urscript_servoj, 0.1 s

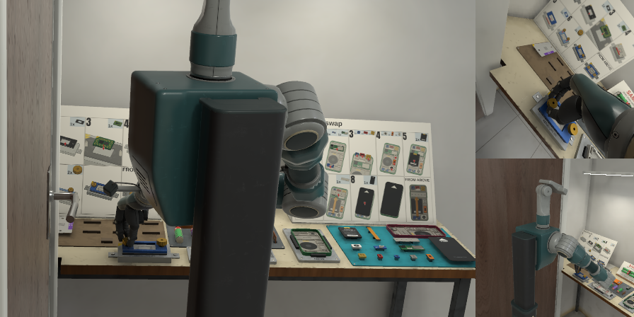R joints 41 30 -70 107 14 -74 64, 507 -1 43, 3 0 -100, 99 14 3, 18, tips 16 31 124, 25 63 125, 6 65 126, -10 42 56, -22 41 51. Torso joints 777. Base. Camera -1098 444 768, 88 -39 -29, -38 -92 9
servoj([0.7119, 0.5314, -1.2274, 1.8720, 0.2370, -1.3000, 1.1153])
rq_move(206)
set_thumb([0.016, 0.031, 0.124])
set_index([0.025, 0.063, 0.125])
set_middle([0.006, 0.065, 0.126])
set_ring([-0.010, 0.042, 0.056])
set_little([-0.022, 0.041, 0.051])
set_torso([0.777])
set_base([0.000, 0.000, 0.0000])

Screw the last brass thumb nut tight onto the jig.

servoj([0.7351, 0.5658, -1.2428, 1.8700, 0.3051, -1.2108, 1.0078])
rq_move(200)
set_thumb([0.016, 0.030, 0.124])
set_index([0.024, 0.065, 0.125])
set_middle([0.006, 0.066, 0.125])
set_little([-0.021, 0.040, 0.052])
set_base([0.000, 0.000, -0.0001])
